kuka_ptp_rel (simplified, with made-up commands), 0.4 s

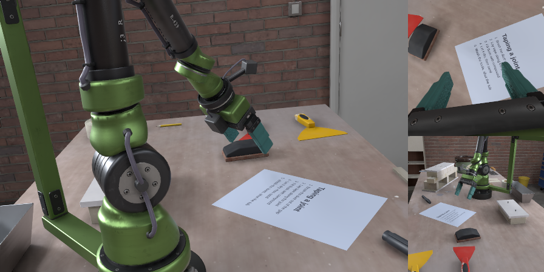R joints 19 -3 41 141 -57 18 -108, 345 85 133, 57 -3 -82, -10 -99 -3, 88. Camera -258 -422 424, 65 69 -33, 70 -71 -10

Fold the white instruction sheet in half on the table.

PTP_REL {A1 5.39, A2 4.06, A3 -4.54, A4 1.95, A5 -26.79, A6 -8.50, A7 18.47}
GRIP(87.4)
